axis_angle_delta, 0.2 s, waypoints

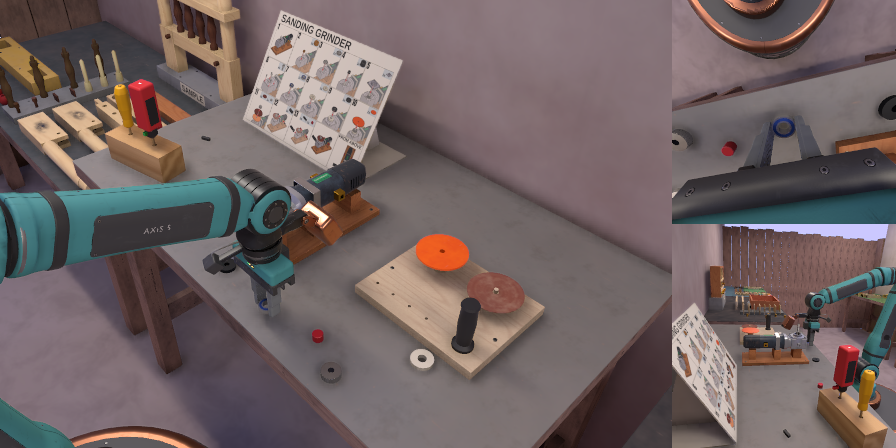R 371 209 34, 0 0 -100, -51 86 0, 30. Base. Camera 341 -538 810, 16 76 -63, 98 -20 0

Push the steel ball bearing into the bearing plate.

position: 0.3 1.8 6.1; gripper: 2.1
base: -0.1 0.0 0.0
